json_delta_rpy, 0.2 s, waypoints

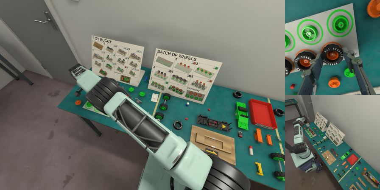R 333 629 41, 13 0 -99, -1 100 0, 54. Base. Camera -13 160 767, 53 20 -82, 35 -94 0

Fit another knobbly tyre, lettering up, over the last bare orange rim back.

{"arm": {"position": {"x": 0.0, "y": 0.0, "z": -1.0}, "grip": 0.50}, "base": {"forward": 0.0, "left": 0.2, "turn_left": 0.0}}
